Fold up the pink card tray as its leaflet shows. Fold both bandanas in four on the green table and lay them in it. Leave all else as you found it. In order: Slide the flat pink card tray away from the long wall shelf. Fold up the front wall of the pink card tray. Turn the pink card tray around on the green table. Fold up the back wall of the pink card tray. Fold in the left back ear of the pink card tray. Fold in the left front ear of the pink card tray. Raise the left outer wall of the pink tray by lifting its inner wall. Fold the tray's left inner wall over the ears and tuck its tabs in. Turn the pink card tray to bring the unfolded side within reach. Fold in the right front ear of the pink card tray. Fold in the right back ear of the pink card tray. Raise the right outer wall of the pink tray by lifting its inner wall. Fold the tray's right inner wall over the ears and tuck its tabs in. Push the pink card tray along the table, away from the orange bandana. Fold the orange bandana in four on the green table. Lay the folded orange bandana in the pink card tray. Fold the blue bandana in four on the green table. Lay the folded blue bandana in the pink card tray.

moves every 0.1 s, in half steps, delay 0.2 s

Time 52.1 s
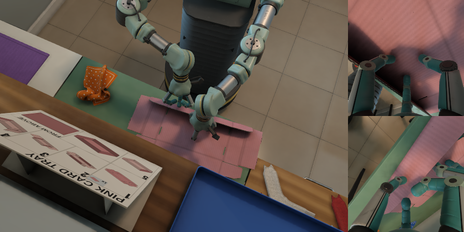C567 R508788385499594465480465408014t500494649i517510608m484510608e458722453 L529794360499600500455499411058t500539647i530483646m467484647e573730415

Rt500514493 Li501498501m500487501
Rt500515492 Li501497501m500486501
R490512488495500502500t500516492 Li502497501m499485500
R493508496492500503500t500516491 Li503496501
R495504502t500516491 Lm499484500
R498500508492500503500t500515491 Li504496501m499484500
R502496514 Li505497502
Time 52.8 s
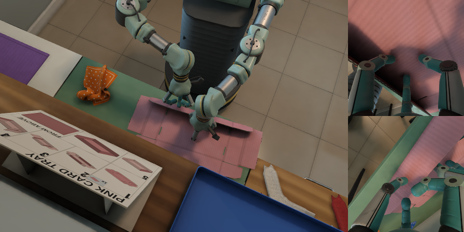C567 R508789386499593464480465409011t500497648i517510608m484510608e457722453 L529794360498600500455499411058t500539647i530482646m467483647e573730415

R507494521t500507496 Lt500501500i505497502m498486501
R509492522t500502499 L504526506i506498502m497489501
R509494522t500499500 Li506498503
R509496522t500497502 Lm497490502
R510498525t500496502 Li506498503m495494503
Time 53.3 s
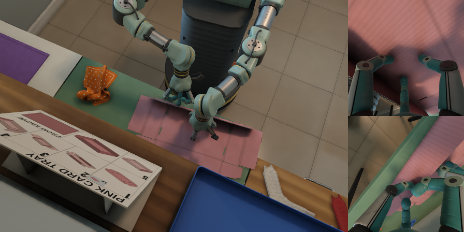C567 R509788389499592461480461410018t500512640i517510608m484510608e455721454 L529795360499600499454498411061t500539647i532480645m469476645e575730414

R510500525t500496503 Lm495496503
R510500525t500495503 L505526503i507497503m495498503
R509500518t500497502 Lm495499503
R506498510t500494503 Lm495500503
Rt500495503 Lm495501503
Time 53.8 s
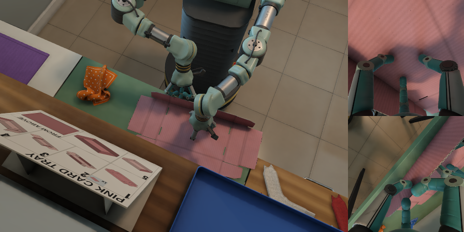C567 R511787395498592461480461410014t500507643i517510608m484510608e454720455 L529794360499600499453499412063t500539647i532481646m468473646e575729414

Li508496503m494502503
L506526501m494503503
Lm494504503
L504526500i509495502m493505502
Lm493505502
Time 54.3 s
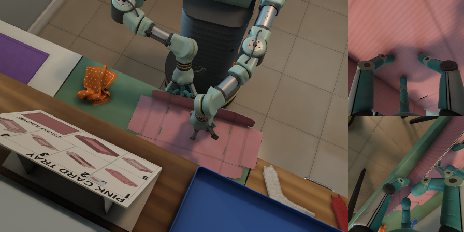C567 R511787396498592461480461410010t500501647i517510608m484510608e454719456 L529794361499600499453499412062t500539647i532482646m468474647e575729414

Li510494502m493506502
R501502498 Lm493507502
Li511494502m493508501
Li511493502m492509501
Li512493502m493508501
Lm494508501
